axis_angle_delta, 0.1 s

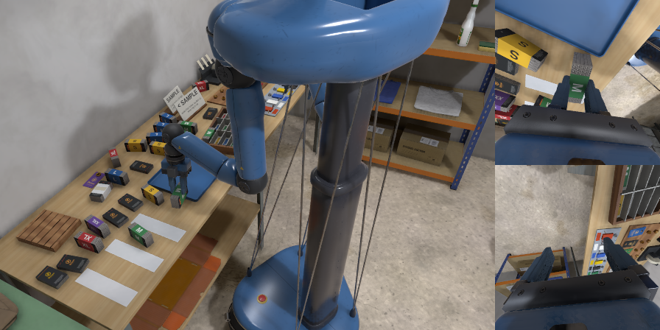R 396 -331 217, 30 -11 -95, 78 60 18, 94. L 325 333 93, -10 13 -99, -79 -61 0, 30. Base. Camera -653 747 1040, 62 -46 -63, -62 -78 -3

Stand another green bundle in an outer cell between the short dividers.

right position: 0.0 0.0 0.0
left position: 2.2 -5.1 1.4; rotation: 0.00 0.00 -1.00 14.0; gripper: 2.2
base: 0.0 0.0 0.0
